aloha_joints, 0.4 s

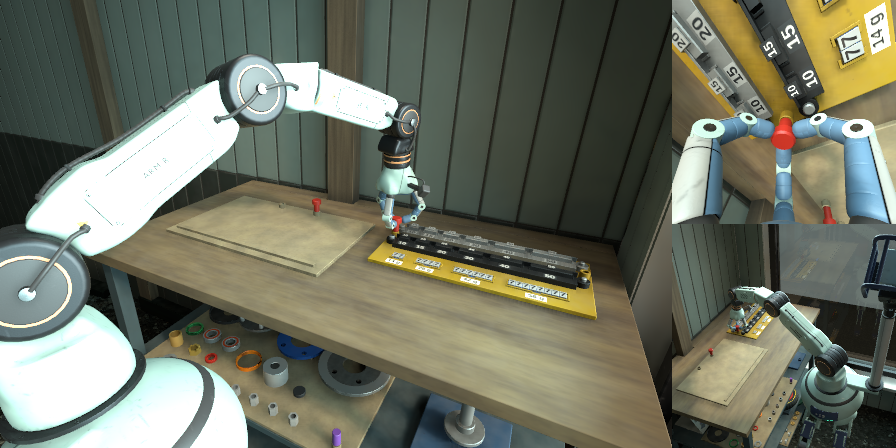R joints 112 57 55 13 67 -146, -278 -646 48, -2 -11 -99, 87 49 -7, 22, tips 0 -20 132, 16 9 132, -16 9 132. Torso joints 166. Base. Camera -548 171 414, 43 -81 -40, -88 -47 0
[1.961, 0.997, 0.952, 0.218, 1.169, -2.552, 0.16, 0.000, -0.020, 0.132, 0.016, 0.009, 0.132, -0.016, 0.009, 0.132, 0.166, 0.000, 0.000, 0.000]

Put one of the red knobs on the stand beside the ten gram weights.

[1.961, 0.997, 0.955, 0.219, 1.166, -2.553, 0.25, 0.000, -0.028, 0.133, 0.024, 0.014, 0.133, -0.024, 0.013, 0.133, 0.166, 0.000, 0.000, 0.000]
